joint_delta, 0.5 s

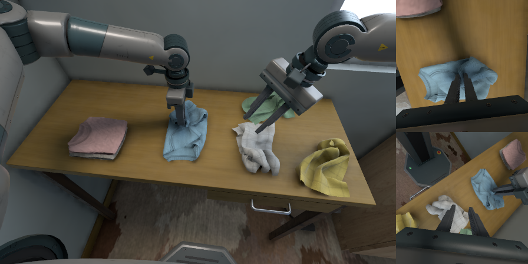R joints 105 44 -104 124 -78 62 -59, 495 -105 997, 0 34 -94, 70 67 24, 40. L joints 94 30 -107 106 -90 75 -15, 575 123 882, -1 0 -100, 100 1 -1, 12. Torso joints 696. Base. Head 7 53. Camera 130 9 1412, 60 7 -80, 12 -99 0

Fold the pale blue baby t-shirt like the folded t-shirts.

L500500500502497499504488 B500500500 E500500
